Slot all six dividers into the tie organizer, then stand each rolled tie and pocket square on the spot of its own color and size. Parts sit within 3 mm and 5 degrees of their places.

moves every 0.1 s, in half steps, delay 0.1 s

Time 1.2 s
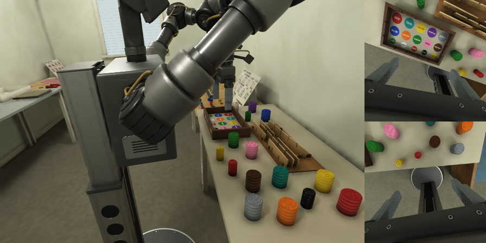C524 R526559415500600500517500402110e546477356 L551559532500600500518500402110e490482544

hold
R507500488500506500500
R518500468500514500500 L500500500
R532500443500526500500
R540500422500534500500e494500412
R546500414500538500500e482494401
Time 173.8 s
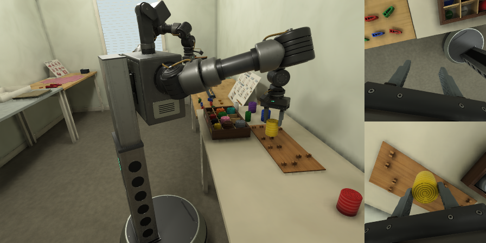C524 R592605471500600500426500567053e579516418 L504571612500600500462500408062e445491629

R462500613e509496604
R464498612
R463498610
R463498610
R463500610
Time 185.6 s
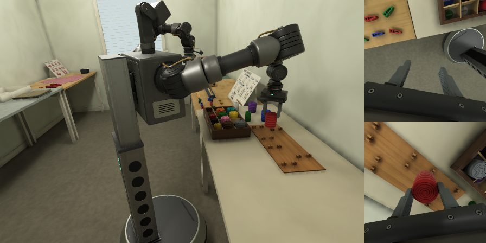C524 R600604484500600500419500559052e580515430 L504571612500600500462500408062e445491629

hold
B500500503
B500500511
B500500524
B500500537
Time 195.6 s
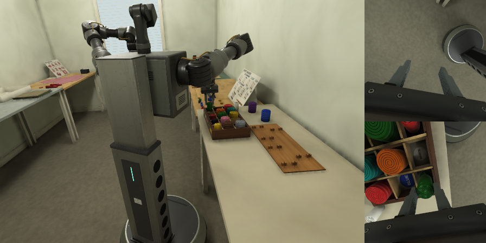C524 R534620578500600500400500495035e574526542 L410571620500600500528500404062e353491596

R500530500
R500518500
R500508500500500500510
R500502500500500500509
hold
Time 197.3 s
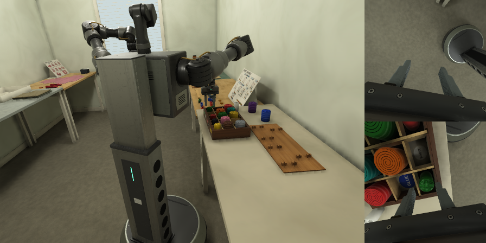C524 R537616580500600500400500499044e576520539 L410571620500600500528500404062e353491596

R599484547500528500508
R606500551500530500500
R606502551500528500500
R607500553499528498500
R604502551499528498500
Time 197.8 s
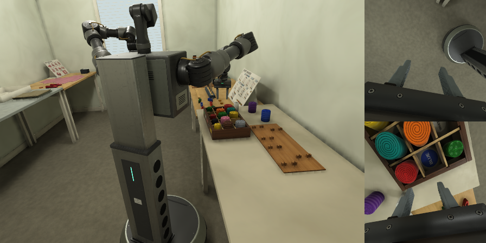C524 R563612593499600500403499523052e577522537 L410571620500600500528500404062e353491596

R602510550501530498500
R597520547502528499500
R568534533502522499500
R534542517499514498500
R510532505
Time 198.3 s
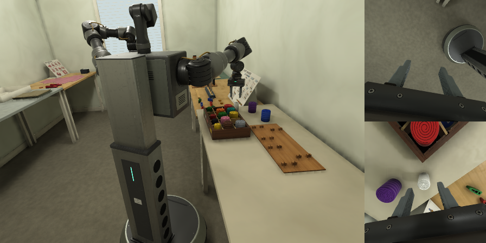C524 R585617603499600500411499545052e571531545 L410571620500600500528500404062e353491596

R501512502501502498500
hold
hold
hold
R500516500
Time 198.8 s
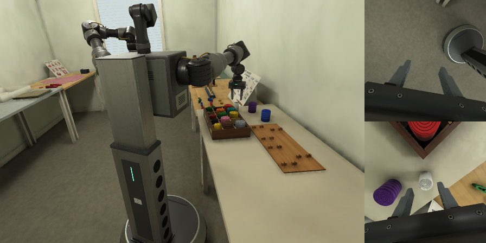C524 R585620604500600500411500546052e571532545 L410571620500600500528500404062e353491596

R498532501
R498540501498500501500
R500536500
R500524500
R499514498
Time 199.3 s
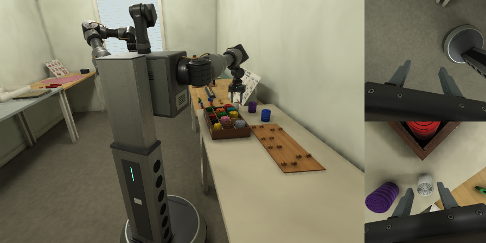C524 R585628604500600499411500546052e569538547 L410571620500600500528500404062e353491596

hold
hold
hold
R501498502500500500479
hold
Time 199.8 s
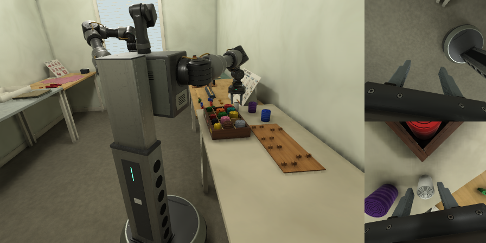C524 R585629604500600500411500546052e569539547 L410571620500600500528500404062e353491596

R500500500
hold
hold
hold
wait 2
R499476498
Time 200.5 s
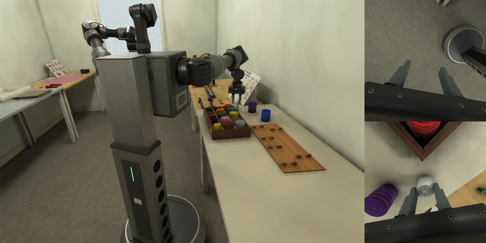C524 R585628604500600500411500546035e569539547 L410571620500600500528500404062e353491596

R498450499
R490420493502502499500
R477408479500504500500
R458416462500512500500e535426455
R436438445500520500500e539436447
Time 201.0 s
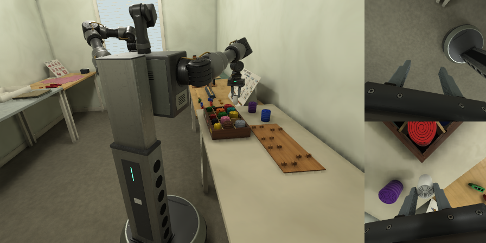C524 R581610600500600500413500550035e575524540 L410571620500600500528500404062e353491596

R421464433501526502500e540452445
R414484427499528502500e534472453
R410496426499528502500e523476464
R410502426499526502500e514482475
R410502426498526501500
